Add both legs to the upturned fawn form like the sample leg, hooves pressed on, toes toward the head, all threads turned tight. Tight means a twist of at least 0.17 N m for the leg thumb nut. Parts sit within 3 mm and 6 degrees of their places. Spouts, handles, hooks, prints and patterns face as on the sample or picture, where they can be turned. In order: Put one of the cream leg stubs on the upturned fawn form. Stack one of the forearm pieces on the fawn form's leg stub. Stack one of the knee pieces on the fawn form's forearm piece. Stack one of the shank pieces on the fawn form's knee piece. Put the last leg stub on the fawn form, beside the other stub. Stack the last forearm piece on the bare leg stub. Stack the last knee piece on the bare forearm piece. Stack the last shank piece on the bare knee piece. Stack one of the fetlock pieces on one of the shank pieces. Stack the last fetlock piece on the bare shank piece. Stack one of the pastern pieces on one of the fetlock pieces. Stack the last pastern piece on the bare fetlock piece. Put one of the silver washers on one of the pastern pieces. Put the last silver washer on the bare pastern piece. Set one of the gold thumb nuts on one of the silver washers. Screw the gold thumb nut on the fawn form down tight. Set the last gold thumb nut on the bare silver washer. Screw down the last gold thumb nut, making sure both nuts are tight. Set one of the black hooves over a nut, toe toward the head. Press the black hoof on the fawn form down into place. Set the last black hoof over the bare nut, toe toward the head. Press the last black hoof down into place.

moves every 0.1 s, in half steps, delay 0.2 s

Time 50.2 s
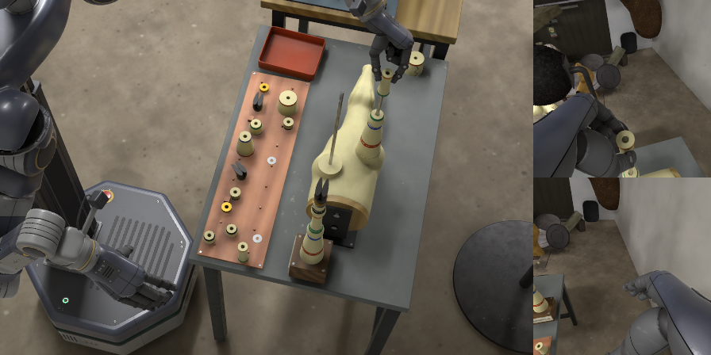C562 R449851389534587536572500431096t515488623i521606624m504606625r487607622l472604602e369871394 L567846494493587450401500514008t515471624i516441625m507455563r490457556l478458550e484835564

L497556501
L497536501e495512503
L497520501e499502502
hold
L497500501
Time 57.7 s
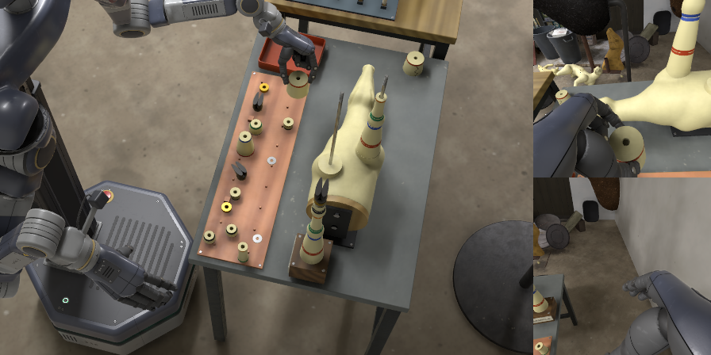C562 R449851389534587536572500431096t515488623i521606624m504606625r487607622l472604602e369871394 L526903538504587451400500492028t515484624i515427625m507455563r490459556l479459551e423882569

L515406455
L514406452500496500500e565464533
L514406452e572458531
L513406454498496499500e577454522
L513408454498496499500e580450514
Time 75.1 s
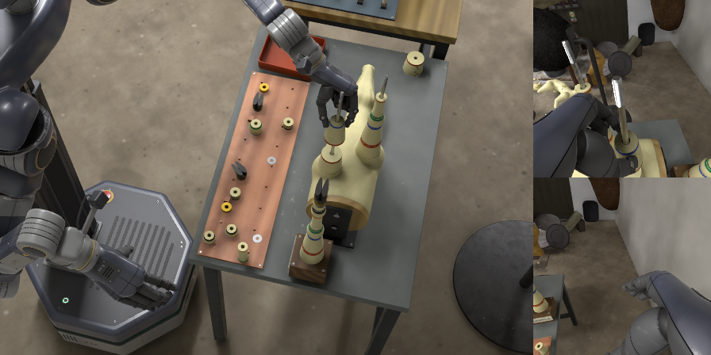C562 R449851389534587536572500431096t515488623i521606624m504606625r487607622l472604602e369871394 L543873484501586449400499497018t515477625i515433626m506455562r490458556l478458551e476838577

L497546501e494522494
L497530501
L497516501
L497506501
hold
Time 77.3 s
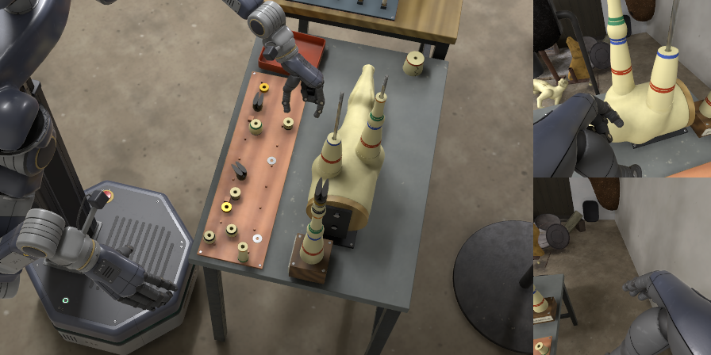C562 R449851389534587536572500431096t515488623i521606624m504606625r487607622l472604602e369871394 L523906517489586451402499522037t515489625i515418626m506457574r490460564l478461559e445845601

L445554562501522498500
L446558560500522500500
L449566552500520500500
L454574542503518499500e467536480
L466576526503512499500e482532477
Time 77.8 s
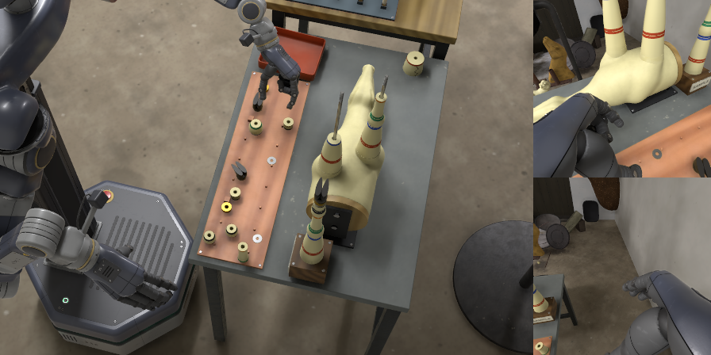C562 R449851390534587536572500431096t515488623i521606624m504606625r487607622l472604602e369871394 L508923535480586453408500539037t515489625i515418626m506456574r490460566l479461560e426857599

L475574513502508501500e493534472
L482564502500506500500e499532472
L488550498
L493532496
L497518497
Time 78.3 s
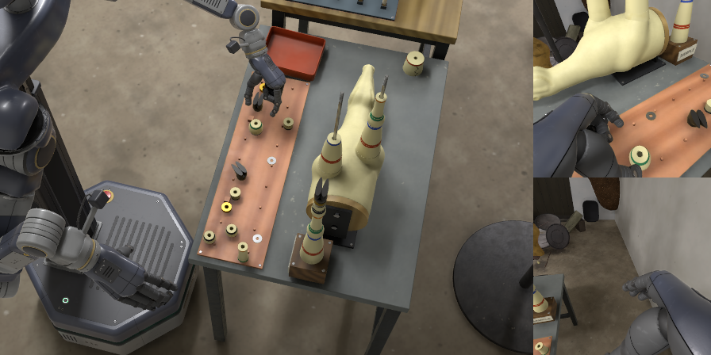C562 R449851390534587536572500431096t515488623i521606624m504606625r487607622l472604602e369871394 L501942539476586455412500547037t515489625i515418626m506456574r490460566l479461560e424866592

hold
hold
hold
hold
L498500499
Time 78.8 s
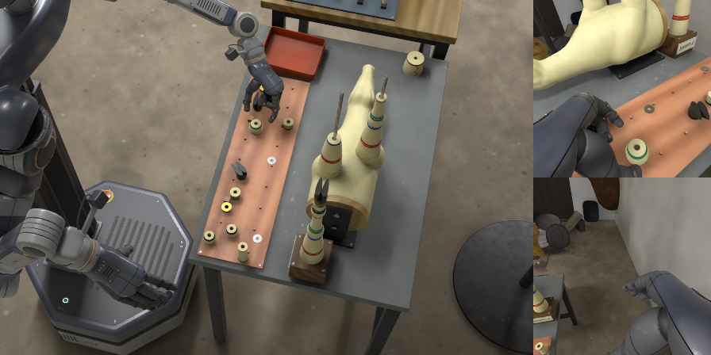C562 R449851390534587536572500431096t515488623i521606624m504606625r487607622l472604602e369871394 L500946539476587456412500547037t515489625i515418626m506456574r490460566l479461560e424867591

L500500500
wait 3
L496516494t500496500i500504500
L491532489
L491538484t500496500i500504500
L492538487t500496500i500506500
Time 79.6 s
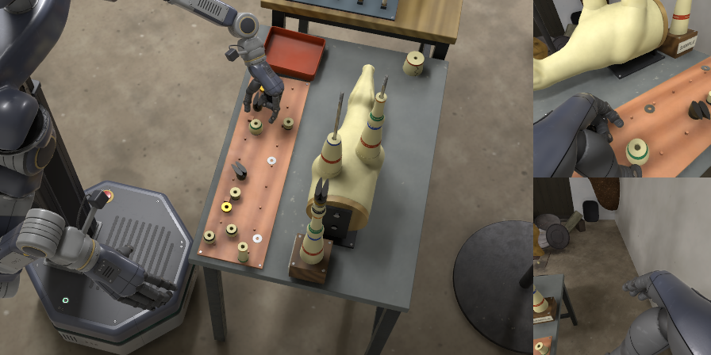C562 R449851390534587536572500431096t515488623i521606624m504606625r487607622l472604602e369871394 L500948538476586456412500547035t515488625i515419626m506456574r490460566l479461560e424869589

L494528492t500496500i500506500
L496516494t500496500i500507500
L497508497t500496500i500507500
Lt500496500i500507500
Lt500495500i500507500
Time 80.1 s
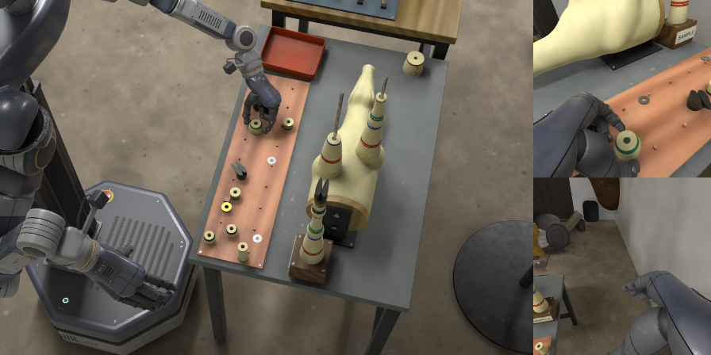C562 R449851389534587536572500431096t515488623i521606624m504606625r487607622l472604602e369871394 L499956535476586456412500547025t515482625i515428626m506456574r490460566l479461560e425873584

Lt500499499i500503499
Lt501493499i501508498m500500499r500500499l500500499
Lt501488497i502513496m500500497r500500497l500500497
Lt501484497i502515496
Lm500500497r500500497l501500497
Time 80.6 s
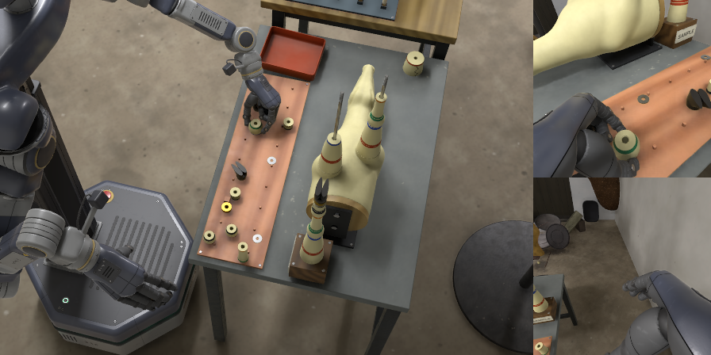C562 R449851390534587536572500431096t515488623i521606624m504606625r487607622l472604602e369871394 L499956535476586456412500547021t515480624i515433626m506456574r490460566l479461559e425873584

Lt501484497m500500497r500500497l501499497
Lm500500497
L497494501m500500497r500500497l500500498e503492510
L499476502i502515496m500500497r500500497l500500498
L500452500
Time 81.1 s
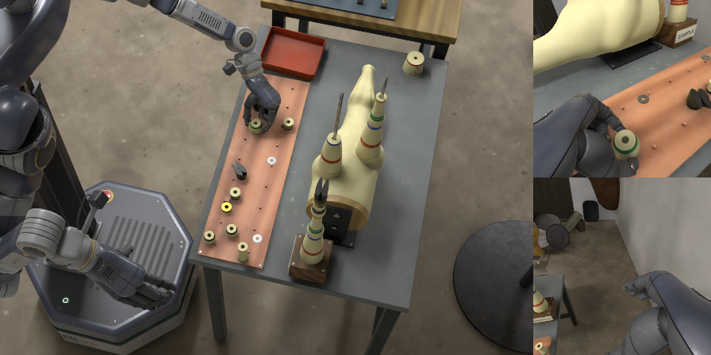C562 R449851389534587536572500431096t515488623i521606624m504606625r487607622l472604602e369871394 L499956535476586456412500547020t515479624i515433625m507456569r490460561l479460555e425872585

L504424495m500500497r500499498l500499498
L508406488500498500500
L515400480500496500500m500500497r500499498e511446548
L520402473500494500500
L526406467500492500500m500499498r499499499l500499499
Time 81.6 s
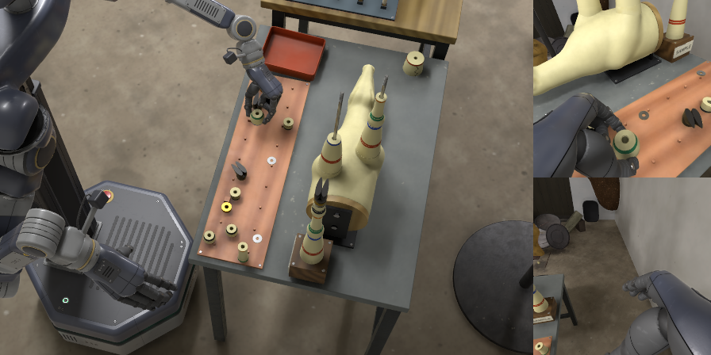C562 R449851390534587536572500431096t515488623i521606624m504606625r487607622l472604602e369871394 L500938534477587456411500546020t515479624i515433625m507456565r490459558l479459552e424862596

L527406465499492502500
L527406465497492501500e544442525
L529406465498492499500r500498499
L529406465500492500500
L527406465500492500500
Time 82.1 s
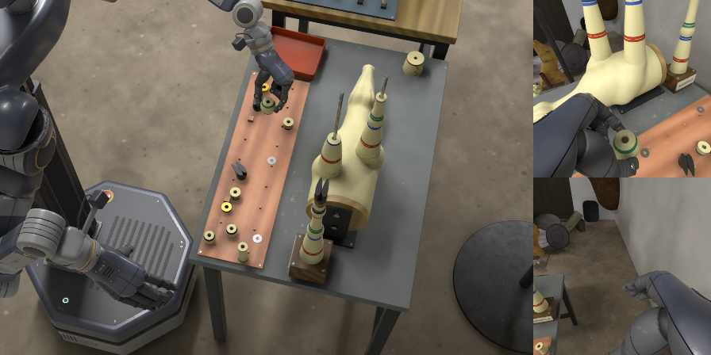C562 R449851390534587536572500431096t515488623i521606624m504606625r487607622l472604602e369871394 L508912524480587454408500540020t515479624i515433625m507455563r490458556l478458551e435846604

L527406465498492499500e547442505
L528406467498492499500
L528406467500492500500
L527406465500492500500
L527406465498492499500e544446488
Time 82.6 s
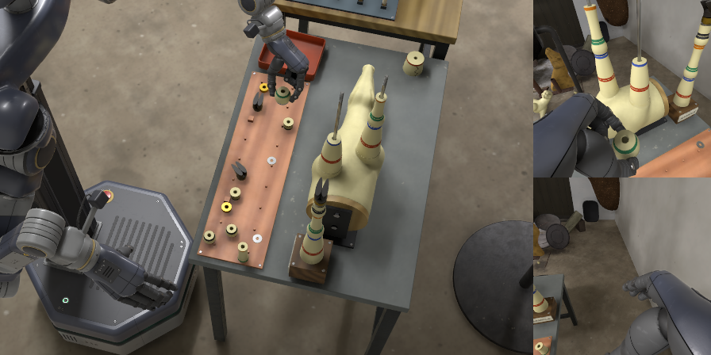C562 R449851390534587536572500431096t515488623i521606624m504606625r487607622l472604602e369871394 L516886515484587453406500533020t515479624i515433625m507455563r490457556l478458551e448831605

L527406465497492501500e546442482
L526406467499492502500e542444481
L528406467500492500500e542446476
L529406465499492497500e539442471
L529406465498492499500e539444467
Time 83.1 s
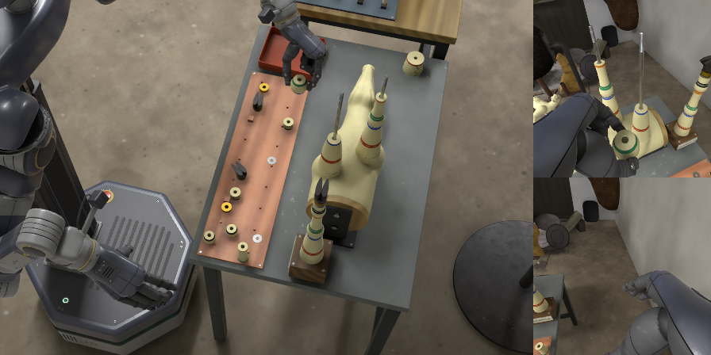C562 R449851390534587536572500431096t515488623i521606624m504606625r487607622l472604602e369871394 L525860505487587452403500526020t515479624i515433625m507455563r490457556l478458551e460815600

L529408463500492500500e537448464
L532414460500492500500e540452457
L537434453500494500500e546480450
L541456448498494499500e551500443
L539478452498494499500e543500447
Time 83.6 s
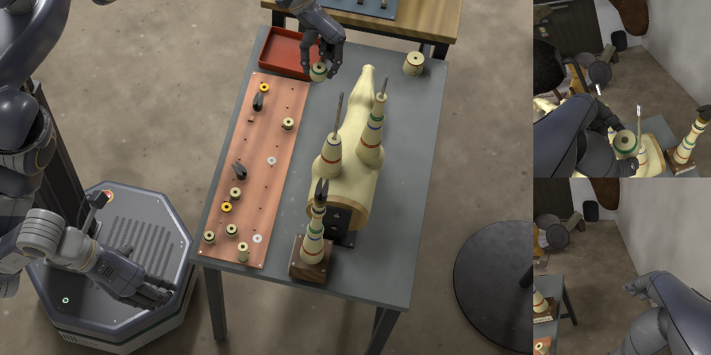C562 R449851390534587536572500431096t515488623i521606624m504606625r487607622l472604602e369871394 L534836495491587451402500519020t515479624i515433625m507455562r490457556l478458551e471803589

L532492462501494498500e532494456
L521500475e521496469
L511502487e513500481
L503500497e504500493
hold
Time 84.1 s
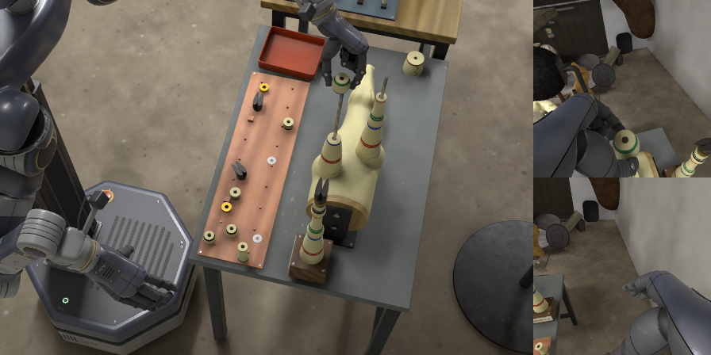C562 R449851389534587536572500431096t515488623i521606624m504606625r487607622l472604602e369871394 L543832484493587451401500515020t515479624i515433625m507455562r490457556l478458551e479802579

hold
L497500501500498500500
hold
hold
L497498501
